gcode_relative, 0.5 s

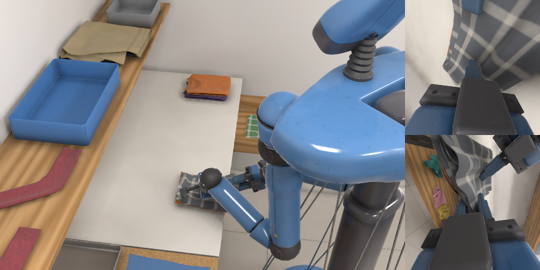R 389 97 780, 52 77 -37, 21 31 93, 28. L 430 201 782, 53 -26 -81, -72 36 -59, 0. Base. Camera -619 1016 2083, 63 -48 -62, -60 -80 2

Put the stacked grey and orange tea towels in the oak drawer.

T1 G91 G1 X0.6 Y0.5 Z6.3
